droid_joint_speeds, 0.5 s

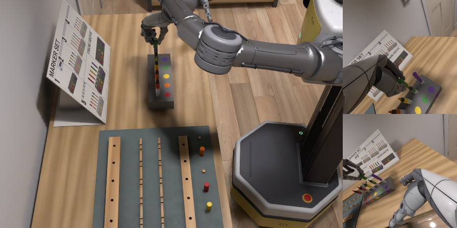R joints 30 81 -40 118 -87 28 -103, 526 -187 139, -2 90 -43, 91 -16 -38, 104, tips 9 -10 133, 25 112 135, 6 113 135, -11 113 131. L joints 103 46 -89 92 -104 61 -116, 661 17 192, 0 0 -100, -98 19 0, 7, tips 16 -38 134, 26 -62 135, 7 -61 135, -11 -47 60. Torso joints 660. Base. Camera 460 1104 1145, 8 -62 -78, -99 -13 0

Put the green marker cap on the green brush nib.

[0.00, 0.00, 0.00, 0.00, 0.00, 0.00, 0.00, 0.00, 0.000, 0.000, 0.000, 0.000, 0.000, 0.000, 0.000, 0.000, 0.000, 0.000, 0.000, 0.000, -0.04, 0.01, -0.02, 0.02, -0.02, -0.06, 0.04, 1.00, 0.000, 0.000, 0.000, 0.000, 0.000, 0.000, 0.000, 0.000, 0.000, 0.000, 0.000, 0.000, 0.000, 0.000, 0.000, 0.000]
